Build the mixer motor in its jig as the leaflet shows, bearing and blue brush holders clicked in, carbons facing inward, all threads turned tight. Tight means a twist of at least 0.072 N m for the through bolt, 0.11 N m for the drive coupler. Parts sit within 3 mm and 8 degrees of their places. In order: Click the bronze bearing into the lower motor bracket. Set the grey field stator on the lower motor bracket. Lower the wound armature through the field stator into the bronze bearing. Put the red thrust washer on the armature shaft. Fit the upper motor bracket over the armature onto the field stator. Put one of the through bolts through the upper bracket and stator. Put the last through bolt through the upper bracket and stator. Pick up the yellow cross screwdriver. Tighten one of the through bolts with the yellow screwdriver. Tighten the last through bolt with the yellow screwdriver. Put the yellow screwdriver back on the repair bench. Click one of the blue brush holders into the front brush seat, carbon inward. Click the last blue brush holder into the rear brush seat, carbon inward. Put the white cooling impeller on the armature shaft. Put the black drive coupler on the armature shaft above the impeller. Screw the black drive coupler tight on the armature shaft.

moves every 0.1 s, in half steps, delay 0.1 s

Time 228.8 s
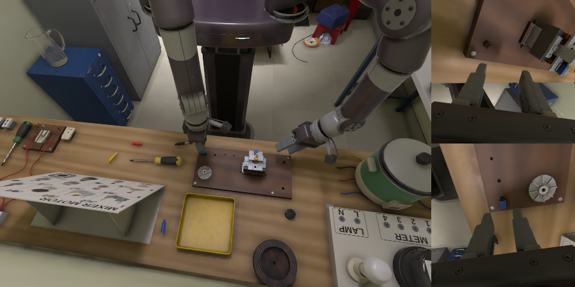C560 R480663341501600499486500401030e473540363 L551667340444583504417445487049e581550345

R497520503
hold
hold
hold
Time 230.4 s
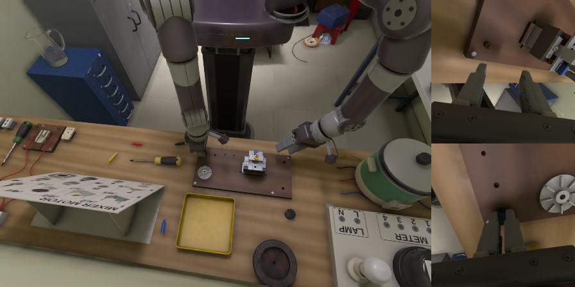C560 R480677341501600498485498401011e474553360 L551667340444583504417445487049e581550345

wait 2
R500470500
R504444499500494500500
R528436489501472501500
R554440476501446501500
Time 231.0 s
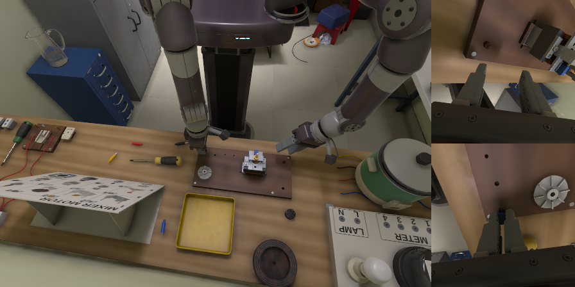C560 R481669340501600498490498400011e474547361 L551667340444583504417445487049e581550345

R574450462500426500500
R586462456500416500500
R588466456500412500500
R588466456501410499500
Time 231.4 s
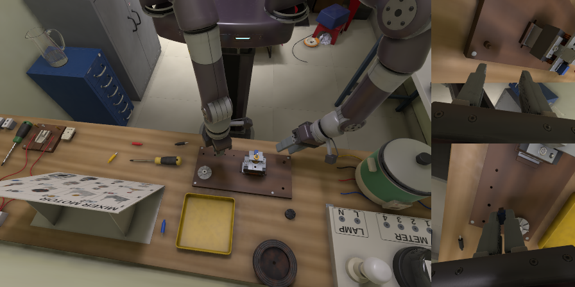C560 R501658330500600498554499416011e485541364 L551667340444583504417445486049e580550345

R587466458501410499500
R584468458499412499500
R577474462499420499500
R566484467499432499500
